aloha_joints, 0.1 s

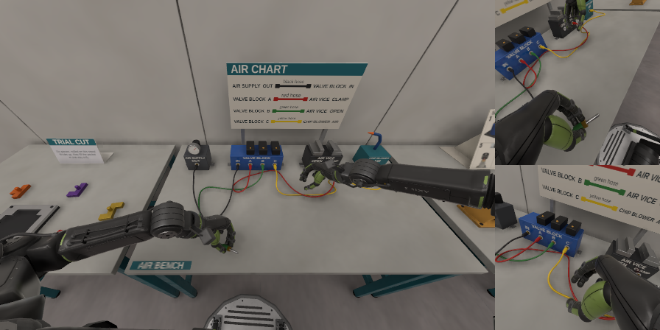R joints 98 56 -124 101 -114 20 -114, 529 -200 121, -3 41 -91, 100 8 1, 28, tips 15 25 124, 24 68 125, 7 68 125, -10 40 66, -22 39 59. L joints 39 55 -66 136 51 -62 52, 287 84 88, -33 -24 -91, -84 52 17, 8, tips 14 -35 124, 23 -59 125, 6 -58 125, -10 -42 56, -22 -42 51. Torso joints 457. Base. Camera 102 10 629, 71 3 -70, 5 -100 0
[0.673, 0.952, -1.157, 2.366, 0.884, -1.086, 0.905, 0.09, 0.014, -0.035, 0.124, 0.023, -0.059, 0.125, 0.006, -0.058, 0.125, -0.010, -0.042, 0.056, -0.022, -0.042, 0.051, 1.703, 0.973, -2.168, 1.763, -1.988, 0.344, -1.984, 0.29, 0.015, 0.025, 0.124, 0.024, 0.068, 0.125, 0.007, 0.068, 0.125, -0.010, 0.040, 0.066, -0.022, 0.039, 0.059, 0.457, 0.000, 0.000, 0.000]

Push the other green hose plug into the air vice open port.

[0.677, 0.943, -1.158, 2.364, 0.882, -1.095, 0.910, 0.00, 0.018, -0.063, 0.112, 0.022, -0.046, 0.120, 0.005, -0.044, 0.118, -0.011, -0.042, 0.057, -0.021, -0.041, 0.052, 1.704, 0.975, -2.174, 1.758, -1.976, 0.336, -1.996, 0.29, 0.015, 0.025, 0.124, 0.024, 0.068, 0.125, 0.007, 0.068, 0.126, -0.010, 0.040, 0.066, -0.022, 0.039, 0.060, 0.457, 0.007, -0.026, -0.002]
